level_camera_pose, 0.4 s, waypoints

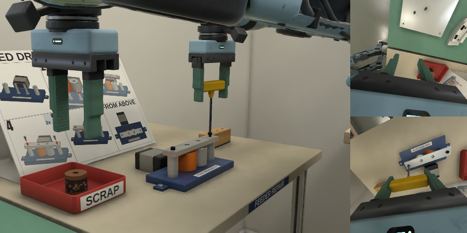R 82 119 901, -1 100 0, -68 -1 -73, 79. L -127 108 506, -1 100 1, -81 -1 59, 50. Base. Camera 289, 0 19 98, 100 0 0
R521530475499600500432499427079 L468527376499600501419499559050 B500500500

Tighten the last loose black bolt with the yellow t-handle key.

R521530475500600500400500507069 L468527377499600501419499559050
